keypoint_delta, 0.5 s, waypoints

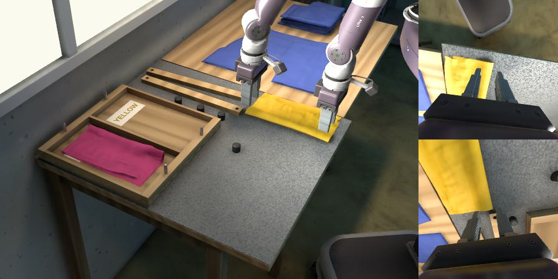R 134 789 1161, 1 100 3, -51 4 -86, 36. L 331 789 1048, 1 100 3, -51 4 -86, 33. Base. Camera 849, 2 63 77, 100 -2 0

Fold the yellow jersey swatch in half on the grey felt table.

R567537603484505473492495487 L563537608491494484486504476 B500500500
